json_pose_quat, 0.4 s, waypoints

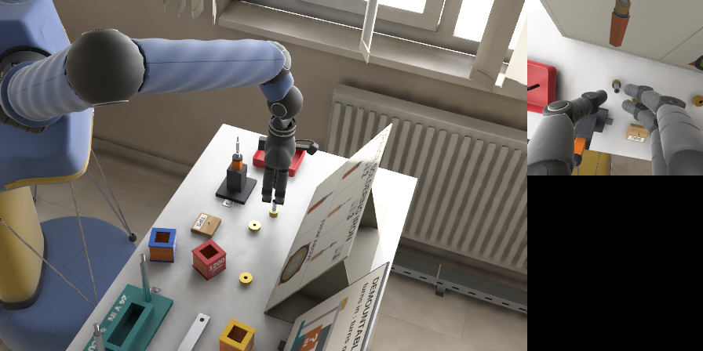R 641 -398 86, -1 0 -100, -29 -96 1, 26, tips 0 -25 177, 15 23 178, -15 23 178. Camera 409 -1487 1182, 13 71 -69, 99 -13 5
{"arm": {"position": [0.641, -0.398, 0.086], "rotation": [0.003, 0.989, -0.146, -0.006], "gripper": 0.026, "thumb": [0.000, -0.025, 0.177], "index": [0.015, 0.023, 0.178], "middle": [-0.015, 0.023, 0.178]}}

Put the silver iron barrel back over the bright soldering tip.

{"arm": {"position": [0.643, -0.398, 0.024], "rotation": [0.001, 0.992, -0.126, -0.003], "index": [0.015, 0.024, 0.178]}}
